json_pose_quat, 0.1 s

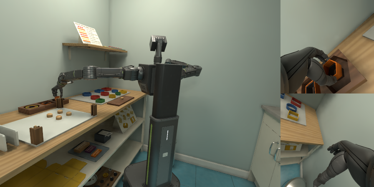R 406 -286 226, 0 0 -100, 100 0 0, 81, tips 13 -10 103, 18 89 104, 3 90 105, -11 90 102, -24 88 86. L 420 731 65, 0 1 -100, -74 -68 -1, 45, tips 13 -10 104, 20 -68 105, 5 -68 105, -9 -36 47, -18 -35 42. Base. Camera -983 678 406, 87 -45 -22, -45 -89 6
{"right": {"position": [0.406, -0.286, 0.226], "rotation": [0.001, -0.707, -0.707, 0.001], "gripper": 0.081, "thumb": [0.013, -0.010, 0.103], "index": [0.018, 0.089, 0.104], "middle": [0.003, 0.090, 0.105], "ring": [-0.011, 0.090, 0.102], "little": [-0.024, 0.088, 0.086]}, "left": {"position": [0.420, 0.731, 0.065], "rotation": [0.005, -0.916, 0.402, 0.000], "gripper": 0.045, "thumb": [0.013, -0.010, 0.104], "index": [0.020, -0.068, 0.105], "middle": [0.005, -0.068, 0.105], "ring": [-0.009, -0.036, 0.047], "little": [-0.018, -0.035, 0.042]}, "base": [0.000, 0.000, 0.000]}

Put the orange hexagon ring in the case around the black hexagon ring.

{"right": {"rotation": [0.001, -0.707, -0.707, 0.000]}, "left": {"position": [0.419, 0.730, 0.057], "gripper": 0.030, "thumb": [0.013, -0.024, 0.102], "index": [0.020, -0.063, 0.105], "middle": [0.004, -0.059, 0.103], "ring": [-0.009, -0.036, 0.046]}}
